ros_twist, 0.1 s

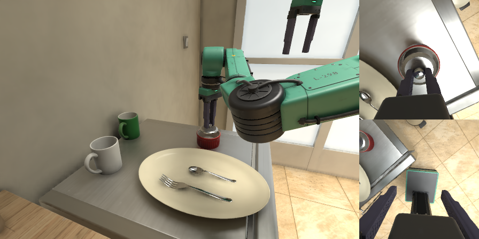R 386 64 330, 0 0 -100, 0 -100 0, 80. L 468 327 86, 1 0 -100, 31 -95 0, 20. Camera -35 650 375, 84 -34 -42, -39 -92 -3

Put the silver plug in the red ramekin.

right_twist: {linear: {x: 0.000, y: 0.000, z: 0.000}, angular: {x: 0.00, y: 0.00, z: 0.00}}
right_gripper: {position: 0.080}
left_twist: {linear: {x: 0.000, y: 0.000, z: 0.000}, angular: {x: 0.00, y: 0.00, z: 0.00}}
left_gripper: {position: 0.000}
